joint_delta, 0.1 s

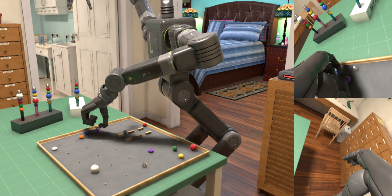R joints 3 129 31 91 120 -77 21, 416 -369 479, 0 0 -100, 100 0 0, 96, tips 15 -12 123, 21 106 124, 4 106 125, -13 107 122, -28 104 102. L joints 81 85 -98 110 91 -35 -16, 417 360 27, 0 0 -100, -80 60 0, 10, tips 17 -29 106, 17 -65 108, 7 -43 74, -10 -40 66, -21 -39 60. Torso joints 258. Base. Camera 479 1350 423, -24 -93 -28, -97 26 -1

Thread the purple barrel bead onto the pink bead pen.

L499497500499498501503499t500500500i500500500m500500499l500500500 B500500500
